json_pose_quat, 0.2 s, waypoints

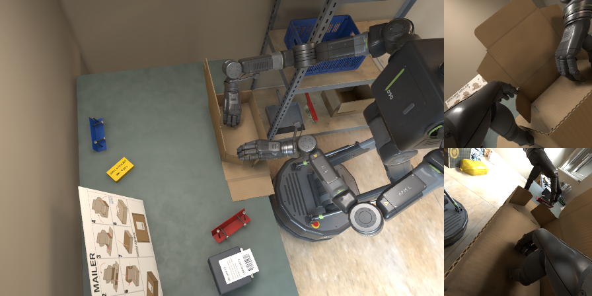R 555 -199 818, 0 1 -100, 2 100 1, 39, tips 15 20 124, 21 74 126, 4 75 126, -13 75 122, -28 77 109. L 531 12 885, 46 -9 -88, -87 18 -47, 92, tips 15 8 124, 21 -100 126, 4 -99 125, -12 -99 122, -27 -97 106. Base. Camera 820 513 1960, -15 -44 -88, -98 15 9
{"right": {"position": [0.555, -0.199, 0.818], "rotation": [0.002, 0.008, 1.000, 0.004], "gripper": 0.039, "thumb": [0.015, 0.020, 0.124], "index": [0.021, 0.074, 0.126], "middle": [0.004, 0.075, 0.126], "ring": [-0.013, 0.075, 0.122], "little": [-0.028, 0.077, 0.109]}, "left": {"position": [0.531, 0.012, 0.885], "rotation": [0.154, -0.612, 0.754, -0.185], "gripper": 0.092, "thumb": [0.015, 0.008, 0.124], "index": [0.021, -0.100, 0.126], "middle": [0.004, -0.099, 0.125], "ring": [-0.012, -0.099, 0.122], "little": [-0.027, -0.097, 0.106]}, "base": [0.000, 0.000, 0.000]}

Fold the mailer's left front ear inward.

{"right": {"position": [0.553, -0.201, 0.807], "rotation": [0.000, 0.009, 1.000, -0.001], "gripper": 0.045, "thumb": [0.015, 0.017, 0.124], "index": [0.020, 0.078, 0.127], "middle": [0.003, 0.075, 0.126]}, "left": {"position": [0.544, -0.013, 0.888], "rotation": [0.177, -0.650, 0.712, -0.196], "gripper": 0.089, "thumb": [0.015, 0.004, 0.124], "ring": [-0.012, -0.100, 0.122], "little": [-0.028, -0.099, 0.105]}}
